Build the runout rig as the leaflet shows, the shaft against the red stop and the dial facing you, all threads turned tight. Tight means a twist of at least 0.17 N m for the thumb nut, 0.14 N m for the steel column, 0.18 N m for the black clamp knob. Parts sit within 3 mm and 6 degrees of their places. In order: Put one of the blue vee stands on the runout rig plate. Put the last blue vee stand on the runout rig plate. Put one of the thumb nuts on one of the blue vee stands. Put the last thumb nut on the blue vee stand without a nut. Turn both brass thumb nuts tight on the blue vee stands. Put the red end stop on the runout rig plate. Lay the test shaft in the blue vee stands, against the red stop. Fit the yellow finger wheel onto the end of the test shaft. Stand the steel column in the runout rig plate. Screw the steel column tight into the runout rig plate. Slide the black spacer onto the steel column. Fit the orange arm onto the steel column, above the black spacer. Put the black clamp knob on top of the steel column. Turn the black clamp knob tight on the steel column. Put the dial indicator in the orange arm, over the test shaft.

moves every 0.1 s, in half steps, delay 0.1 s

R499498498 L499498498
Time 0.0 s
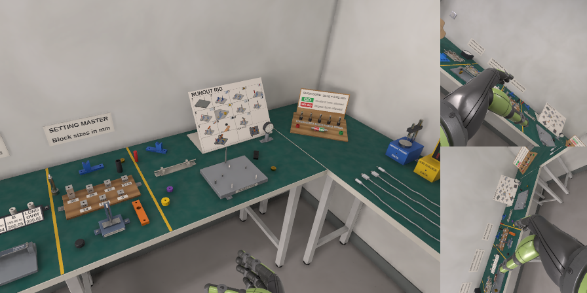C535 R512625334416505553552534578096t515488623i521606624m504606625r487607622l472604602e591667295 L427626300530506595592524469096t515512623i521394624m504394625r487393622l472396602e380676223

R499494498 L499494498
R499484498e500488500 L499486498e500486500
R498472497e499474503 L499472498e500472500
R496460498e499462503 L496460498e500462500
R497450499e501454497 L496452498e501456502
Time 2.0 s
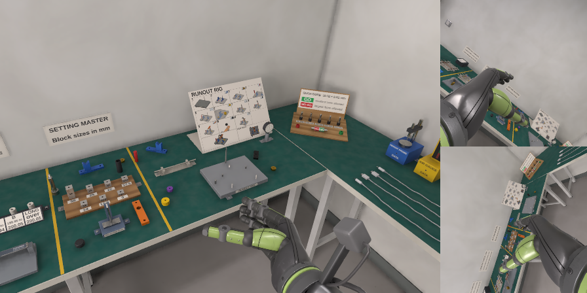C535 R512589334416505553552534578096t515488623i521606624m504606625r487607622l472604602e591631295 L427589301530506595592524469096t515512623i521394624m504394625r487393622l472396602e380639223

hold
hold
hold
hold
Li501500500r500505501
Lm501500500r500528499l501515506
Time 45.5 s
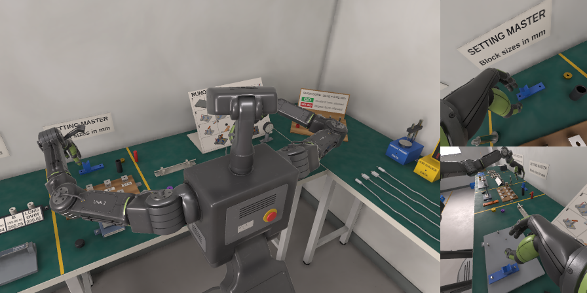C535 R530681522490576436401499514032t515523624i524570626m506570625r490540566l479539560e619659508 L359696507523596513552500414036t515479624i524427625m506428625r490460566l479461560e398666416

R472478538501554502500
R471478536503552501500
R471478536502552499500
R471480536499554498500
R471482536499554498500
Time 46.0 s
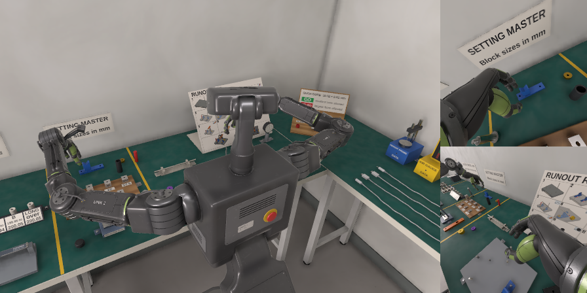C535 R520674534458577451423499564032t515523624i524570626m506570625r490540566l479539560e623656505 L359696507522597513552500414036t515479624i524427625m506428625r490460566l479461560e397666416

R471482536502552499500
R471482536500552500500
R474484534500546500500
R478488529500538500500e477494520
R484492520500530500500
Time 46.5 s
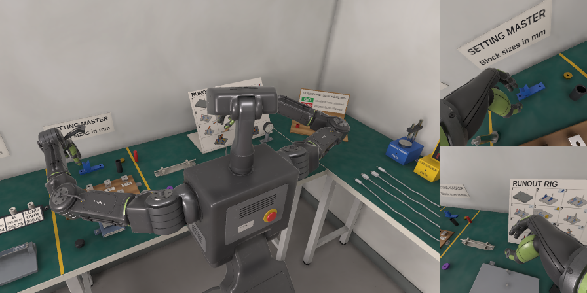C535 R512670545442577475460500592032t515523624i524570626m506570625r490540566l479539560e620655507 L359696507522597513552500414036t515479624i524427625m506428625r490460566l479461560e397666416

R489492512501520502500
R494496506500512500500
hold
hold
hold
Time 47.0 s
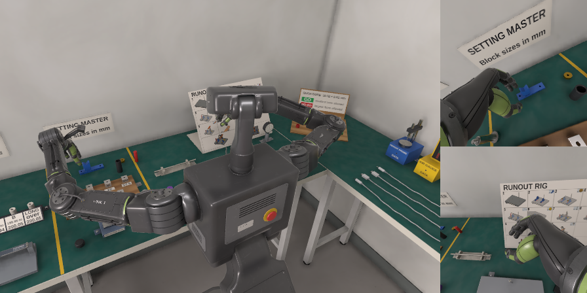C535 R510669549439577483473500596032t515523624i524570626m506570625r490540566l479539560e617654510 L359696507522597513552500414036t515479624i524427625m506428625r490460566l479461560e398665416

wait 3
Le496490498
Le494480494
L502496499e494476494
R499496498 Le495476496
Le496478498
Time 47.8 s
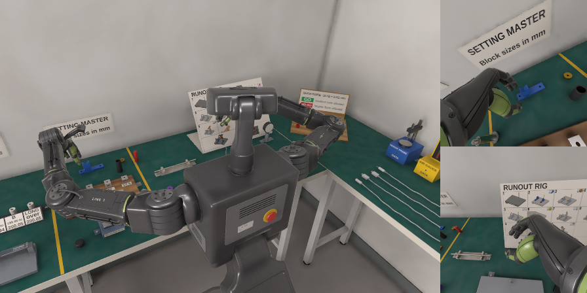C535 R510669549439577483473500596032t515523624i524570626m506570625r490540566l479539560e616655510 L359696507522597513552500414036t515479624i524427625m506428625r490460566l479461560e396662414

hold
Le499488498
hold
hold
hold
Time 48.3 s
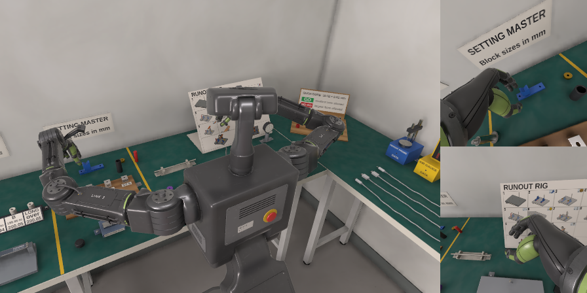C535 R510669549439577483473500596032t515523624i524570626m506570625r490540566l479539560e616655510 L359696507522597514552500415036t515479624i524427625m506428625r490460566l479461560e396658413

R502498499
L501502502
L504510514
L508520526
L509532535500498500500
L507540536500496500500
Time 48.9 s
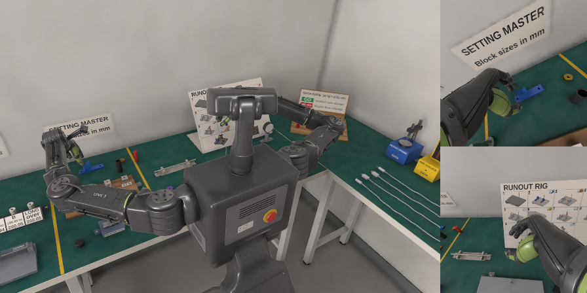C535 R510669549439577483473500596032t515523624i524570626m506570625r490540566l479539560e616655510 L360700512523596514552500415036t515479624i524427625m506428625r490460566l479461560e397659417

L507538524
L506534508
L504528499
L503520498
L503510498
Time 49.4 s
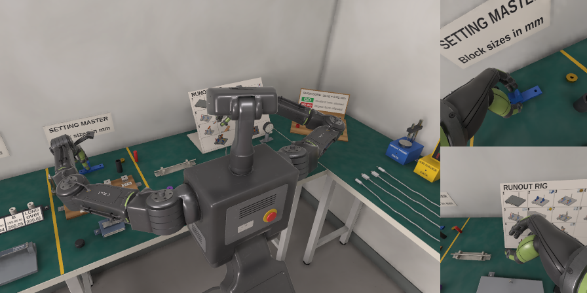C535 R510669549439577483473500596032t515523624i524570626m506570625r490540566l479539560e616655510 L361710516522597514553500415036t515479624i524427625m506428625r490460566l479461560e399663423

L502504499
hold
L502498499
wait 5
L502496496
hold
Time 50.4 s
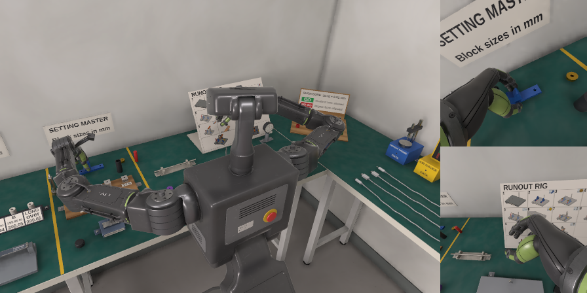C535 R510669549439577483473500596032t515523624i524570626m506570625r490540566l479539560e616655510 L361711516522597514553500415036t515479624i524427625m506428625r490460566l479461560e400664423

hold
hold
Le499492503
Le498484501
Le498482504
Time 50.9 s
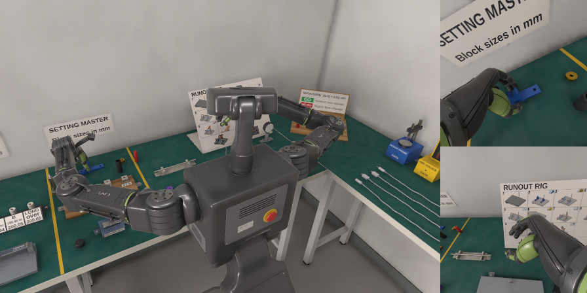C535 R510669549439577483473500596032t515523624i524570626m506570625r490540566l479539560e616655510 L361711516522597514553500415036t515479624i524427625m506428625r490460566l479461560e399663422

L502498499e499480503
Le499482506
hold
hold
Lt500499500i500501500m500502500
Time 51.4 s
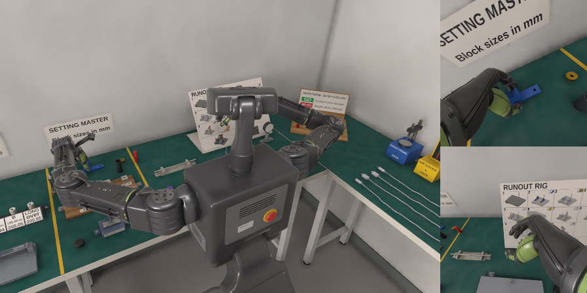C535 R510669549439577483473500596032t515523624i524570626m506570625r490540566l479539560e616655510 L361711516522597514553500415036t515479624i524427625m506428625r490460566l479461560e399659422

L498498497t500495500i500504500m500505500
L497498495m500505500
Lt500495500i500504500m500505500
L501498497t500496500i500504500m500505500
Lt500496500i500504500m500505500
Lt500496500i500504500m500506500
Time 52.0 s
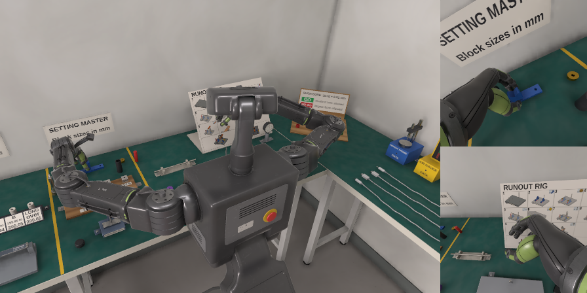C535 R510669549439577483473500596032t515523624i524570626m506570625r490540566l479539560e616655510 L361711516522597514553500415024t515473624i524432625m506435626r490460566l479461560e399659422

Lt500496500i500505500m500506500
Lt500496500i500505500m500501499
Lt500496500i500505500m500499499
Lt500501500i500505500
Lt500498500i500501500m500502500
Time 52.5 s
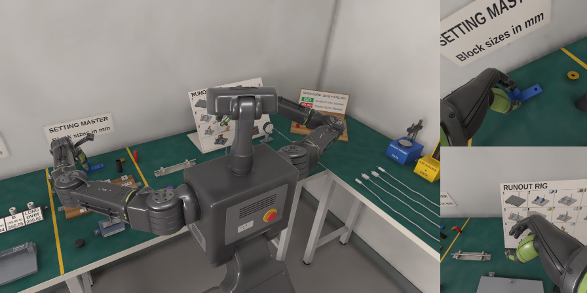C535 R510669549439577483473500596032t515523624i524570626m506570625r490540566l479539560e616655510 L361711516522597514553500415014t515468625i524439625m506439625r490460566l479461560e399659422

Lt501493498i499503499m500505499r500500498l500500499
Lt501486496i499505498m500507498r500500497l501500497
L501496497t501485495i499506497m499507497
L502480499i499507497m499507497r500500497
L505458497500502500500r500500497l501500498
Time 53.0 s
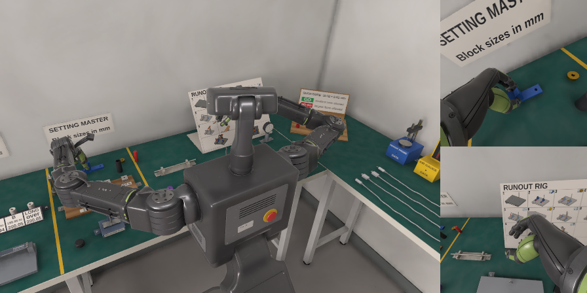C535 R510669549439577483473500596032t515523624i524570626m506570625r490540566l479539560e616655510 L361711516522597514553500415012t515467624i524440625m506440625r490460564l479461557e399659422

L522432493500514500500l500500498
L538416489500528500500r500500497l500500498e493462486
Re498496501 L553410486500538500500r500500497l500500498
L563416482500542500500
L573428480500544500500r500499498l500499498
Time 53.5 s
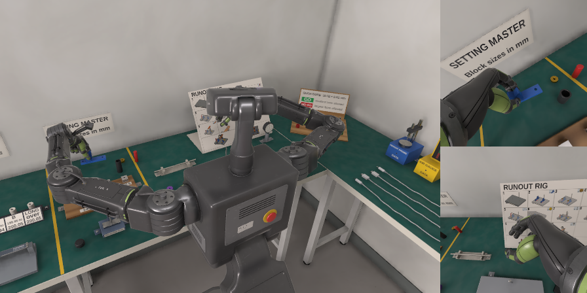C535 R510669549439577483473500596032t515523624i524570626m506570625r490540566l479539560e616655510 L366696515524597510541500409011t515466624i524440625m506440625r490460560l479461555e397651419

L585448477500546500500
L594466476500544500500
L600484474499542498500m500508497r499499499l500499499
L604494472499542498500
L604498472501542497500
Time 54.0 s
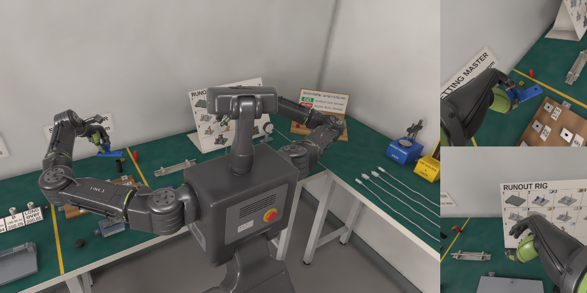C535 R510669549439577483473500596032t515523624i524570626m506570625r490540566l479539560e616654510 L392682508525597499496500400011t515466624i524440625m506440625r490459558l479460552e395648413

L602498473501540497500r500499499l500499499
L602500473499540498500
Re497500502 L605498474499542498500e502500511
L605498474499542498500i499507498r500499499e504500517
L602498473499540498500e505504518
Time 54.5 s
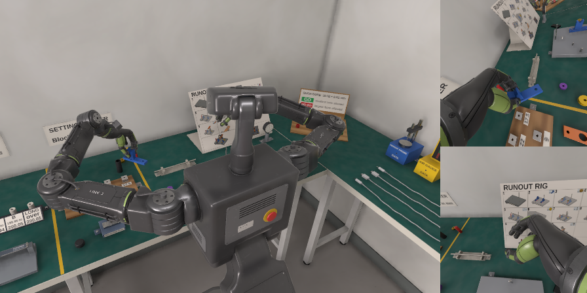C535 R510669549439577483473500596032t515523624i524570626m506570625r490540566l479539560e616654510 L421682501523597489457500409011t515466624i524440625m506440625r490458556l478458551e395650412

L602500473499540498500e507506524
L600510474502542499500e508508531
L596522475502542499500
L583530476499536498500
L566532480499530498500
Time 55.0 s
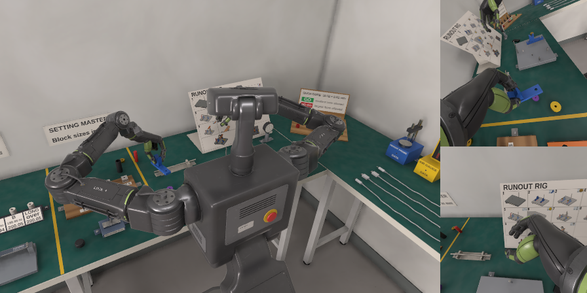C535 R510669549439577483473500596032t515523624i524570626m506570625r490540566l479539560e616655510 L448685494517597481426500433011t515466624i524440625m506440625r490458556l478458551e397652419

L546528486500522500500
L529518490500514500500
L514508493
L507504496499504498500
L502500496
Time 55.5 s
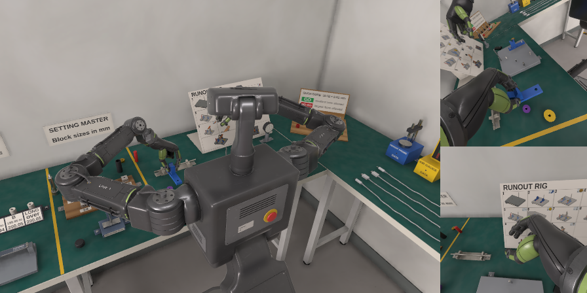C535 R510669549439577483473500596032t515523624i524570626m506570625r490540566l479539560e616655510 L460691490513597478415499448011t515466624i524440625m506440625r490458556l478458551e399656425

L501498497
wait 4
L498498497
hold
hold
hold
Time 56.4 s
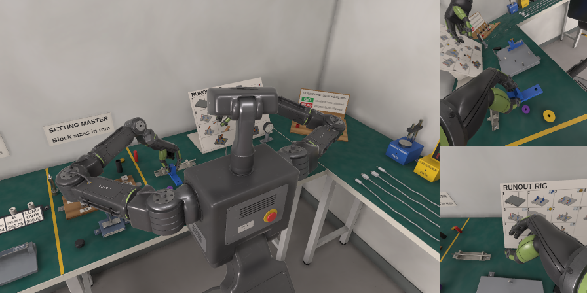C535 R510669549439577483473500596032t515523624i524570626m506570625r490540566l479539560e616655510 L460692490513596477414500449011t515466624i524440625m506440625r490458556l478458551e400656425

B499497500
B496488499
B492476499
L510496501501500502500 B488465499
B485456498
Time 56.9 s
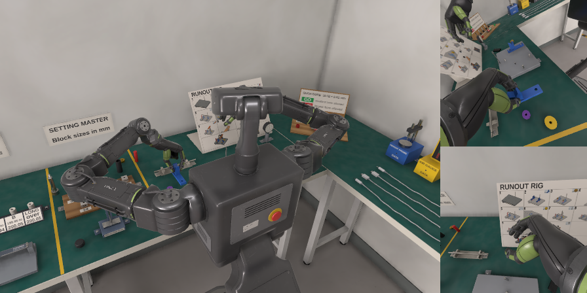C535 R516669550439577483473500596032t515523624i524570626m506570625r490540566l479539560e622655511 L466692492514596477414500449011t515466624i524440625m506440625r490458556l478458551e405656426

B482449497
B481445497
B482445497
B483449498
B484455498
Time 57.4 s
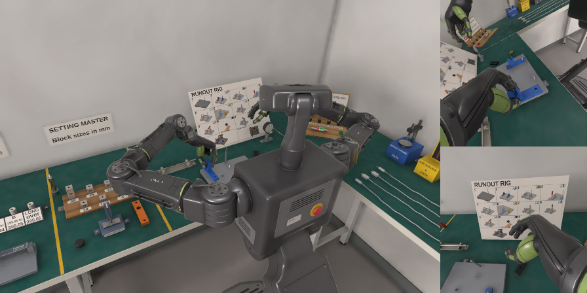C535 R549669557438577484474500597032t515523624i524570626m506570625r490540566l479539560e652655516 L499692499513597477413500450011t515466624i524440625m506440625r490458556l478458551e434656433

B487463498
L494498494 B491473498
B495485499
hold
hold
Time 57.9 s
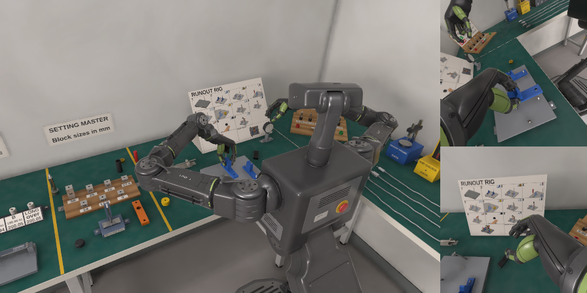C535 R566669560438577484475500597032t515523624i524570626m506570625r490540566l479539560e671655520 L515692502512597477413499450011t515466624i524440625m506440625r490458556l478458551e453656437

hold
hold
hold
hold
hold
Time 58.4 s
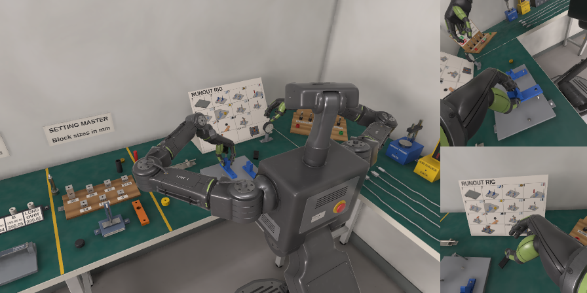C535 R565669559438577484475500597032t515523624i524570626m506570625r490540566l479539560e671655519 L514692502513597477413500450011t515466624i524440625m506440625r490458556l478458551e453656437

hold
hold
hold
L499510498
L497522499
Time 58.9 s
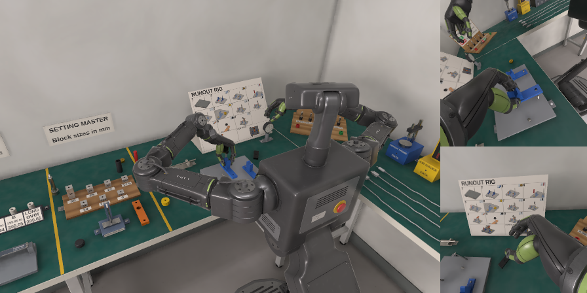C535 R565669559438577484475500597032t515523624i524570626m506570625r490540566l479539560e671655519 L514692502513597477413500450011t515466624i524440625m506440625r490458556l478458551e453656437

L496526498
L498524497
L501514497
hold
hold
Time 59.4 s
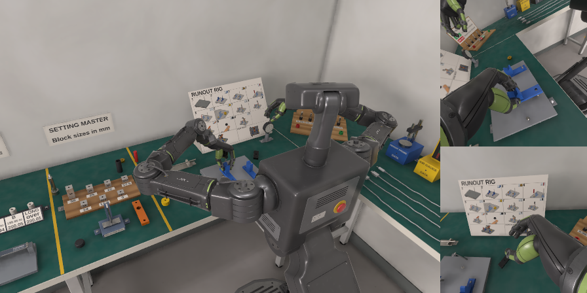C535 R565669560438577484475500597032t515523624i524570626m506570625r490540566l479539560e671655519 L514698502513597477413500450011t515466624i524440625m506440625r490458556l478458551e453659437

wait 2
L498502497502500499500
L498506497
L498508497
L498508497
L499506498
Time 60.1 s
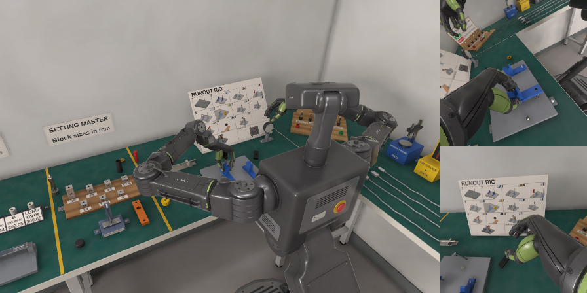C535 R565669559438577484475500597032t515523624i524570626m506570625r490540566l479539560e671655519 L514699502513597478413500450011t515466624i524440625m506440625r490458556l478458551e453660436

L499502498
L501500497
L499500496
L501502497t502487496m500509496
L502502499
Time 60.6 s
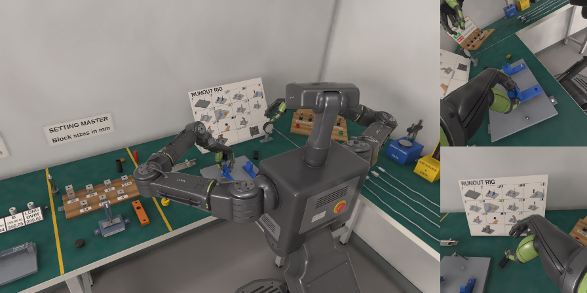C535 R565669560438577484475500597032t515523624i524570626m506570625r490540566l479539560e671655519 L514701502513597478413500450011t515466624i524440625m506440625r490458556l478458551e453661436

L500500500
L497500499
L499504498
L501506497
hold
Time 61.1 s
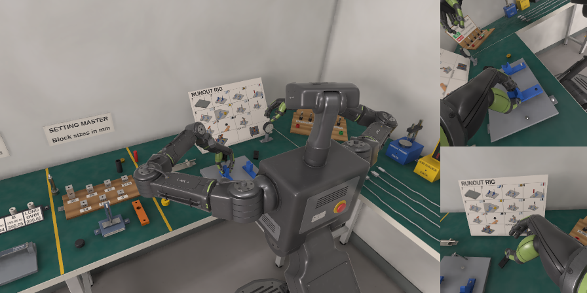C535 R565669560438577484475500597032t515523624i524570626m506570625r490540566l479539560e671655519 L514702502513597478413500450011t516467624i524440625m507441625r490458556l478458551e453662436

hold
hold
L499500496
L499500496502498499500
L501502497502500499500
L502500499500504500500
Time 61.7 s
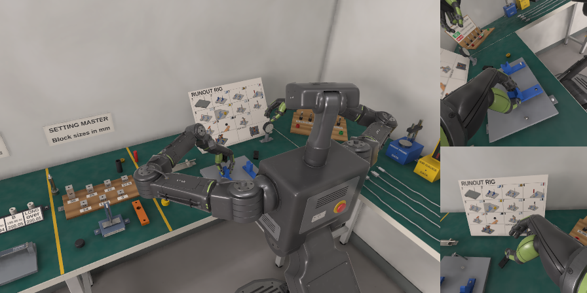C535 R565669560438577484475500597032t515523624i524570626m506570625r490540566l479539560e671655519 L514703502513597478413501450011t516467624i524440625m507441625r490458556l478458551e453662436

L502500499
L499502498500500500500
L498508497500498500500
L499512496
L501510497
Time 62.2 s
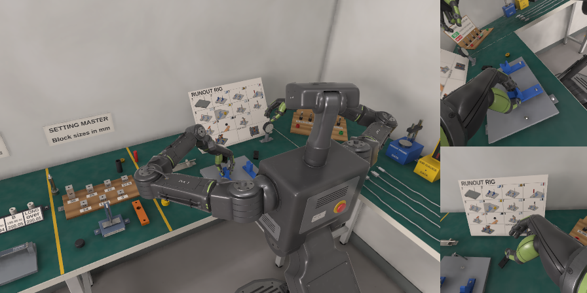C535 R565669560438577484475500597032t515523624i524570626m506570625r490540566l479539560e671655519 L514705502513597478413500451011t516467624i524440625m507441625r490458556l478458551e453663436

L499506498
hold
L501498497
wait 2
Lt500490497i499505499m499506497
Lt500497499i500502500m500502499
Lt500501500i500499500m500499500
Lt500503500i500497500m500497500
Lt500505500i500495500m500495500
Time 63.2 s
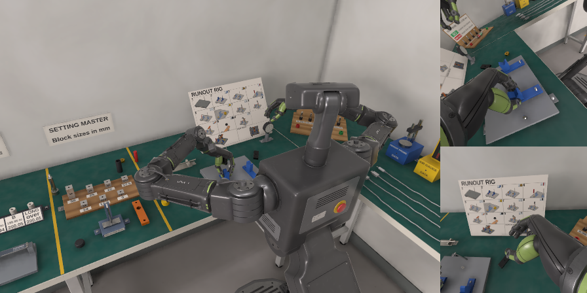C535 R565669559438577484475500597032t515523624i524570626m506570625r490540566l479539560e671655519 L514707502513597478413500451014t516469624i524439625m507440625r490458556l478458551e453664436

Lt500509500i500490500m500489500r500500503l501502502
Lt500507500i500492500m500491500r500501504l500501503
Lr500502507l501502506
Lm499499500r500500504l500501503
Lr500500504l501502503
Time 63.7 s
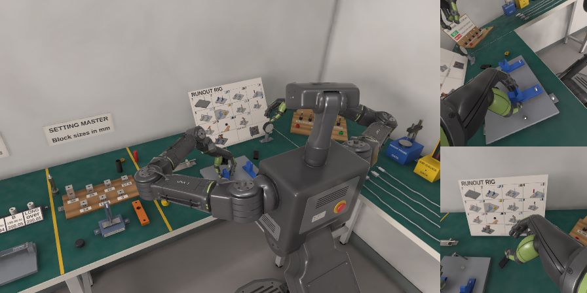C535 R565669559438577484475500597032t515523624i524570626m506570625r490540566l479539560e671655519 L514707502513597478413500451032t515477624i524430625m507429625r490459561l478460555e453664436

Lr500500502l500501503
Lr500500502
Lr500500502
hold
L499494498r500501501
L498476501r500501501
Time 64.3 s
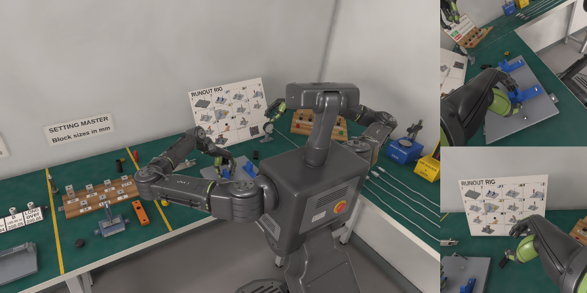C535 R565669559438577484475500597032t515523624i524570626m506570625r490540566l479539560e671655519 L514707502513597478413500451033t515477624i524430625m506430625r490459565l478461559e453664436

L497454502e498474504
L495442503
L495438503
L498432501
L499430498
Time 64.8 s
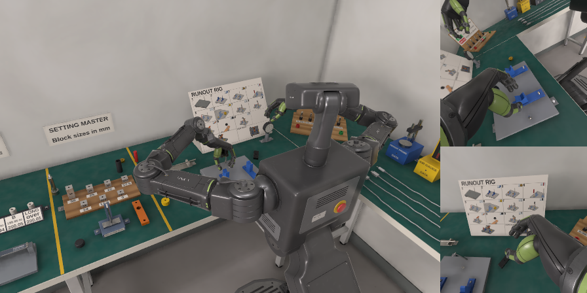C535 R565669559438577484475500597032t515523624i524570626m506570625r490540566l479539560e671655519 L513695503513597478413501451033t515477624i524430625m506430625r490460566l478461559e453658437

L501456497
L501486497
hold
hold
B501500500
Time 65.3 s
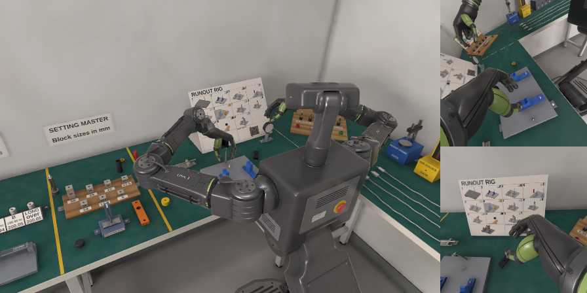C535 R565669560438577484475500597032t515523624i524570626m506570625r490540566l479539560e671655519 L513686503513597478413501451033t515477624i524430625m506430625r490460566l478461559e453654438

B508500500
L499498498 B521501501
B533502502
B536502502
B530502502
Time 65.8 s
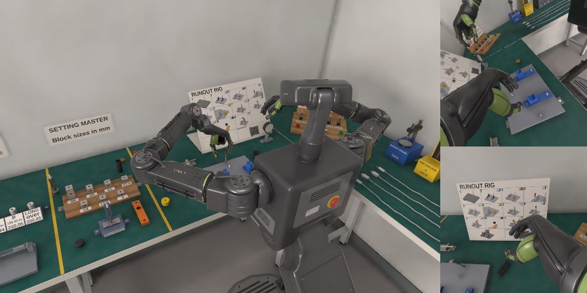C535 R560669568438577484475500597032t515523624i524570626m506570625r490540566l479539560e666655526 L508685511513597478413501450033t515477624i524430625m506430625r490460566l478461559e449654445

B517501501
hold
hold
hold
hold
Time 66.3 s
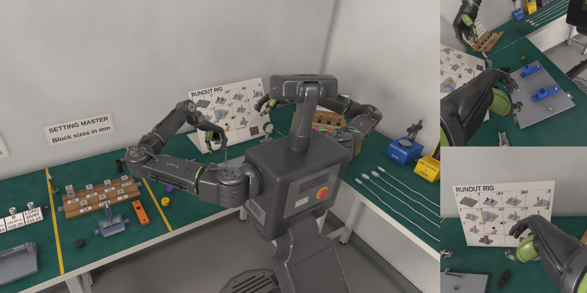C535 R556668572438577484474499597032t515523624i524570626m506570625r490540566l479539560e662654533 L505685515513597479413501450033t515477624i524430625m506430625r490460566l478461559e444654451

hold
hold
hold
hold
hold
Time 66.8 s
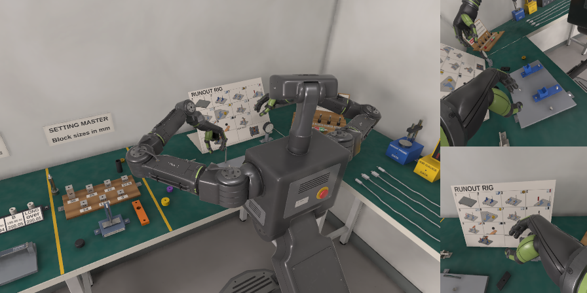C535 R555669574438577484474500597032t515523624i524570626m506570625r490540566l479539560e661655534 L504686517513597478413501450033t515477624i524430625m506430625r490460566l478461559e444654452

L496498498500498500500t500501500i500499500m500498500
L475500502501490502500t500505500i500494500m500494500
L450502504504480502500
L424502505506468501500
L406504507505460504500t500502500
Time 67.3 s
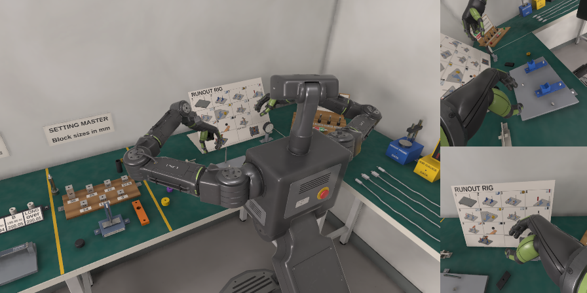C535 R556669573438577484474500597032t515523624i524570626m506570625r490540566l479539560e662655534 L496686518515597481419501441042t515481624i524424625m506424625r490460566l478461559e443654448

L398504510506458506500
L398504510504458507500e487492451
L398504510504458507500e490488459
L400504511504458507500
L401504510504458507500
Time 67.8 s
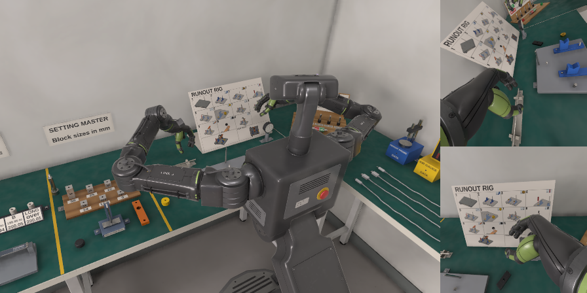C535 R556669573438577484474500597032t515523624i524570626m506570625r490540566l479539560e662655534 L468688521515598492449501414044t515482624i524424625m506424625r490460566l478461559e438653434

L401502510504458507500
L401504510503458508500
L401504510501458509500
L402502512500458507500
L402502512500458507500e501490504
